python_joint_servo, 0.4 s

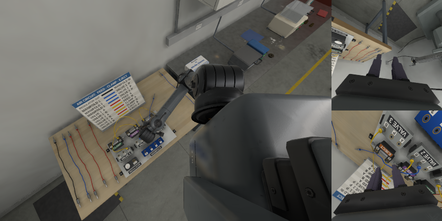R joints 0 43 -52 117 1 -99 56, 303 -274 172, 18 -47 -86, 5 88 -47, 31. L joints -48 27 -8 130 10 -38 7, 301 277 215, 68 -1 -73, 19 97 16, 31. Torso joints 738. Base. Head -87 67. Camera 163 -58 966, 2 -39 -92, -100 -5 0
right.servo_j([-0.008, 0.756, -0.908, 2.040, 0.018, -1.721, 0.969])
right.gripper.move(0.031)
left.servo_j([-0.842, 0.474, -0.136, 2.262, 0.174, -0.656, 0.116])
left.gripper.move(0.031)
torso.move(0.738)
base.move(0.000, 0.000, 0.000)
head.move(-1.519, 1.173)

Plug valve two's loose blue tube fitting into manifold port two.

right.servo_j([-0.257, 0.786, -0.486, 2.013, -0.110, -1.635, 0.252])
left.servo_j([-0.842, 0.472, -0.138, 2.262, 0.176, -0.656, 0.113])
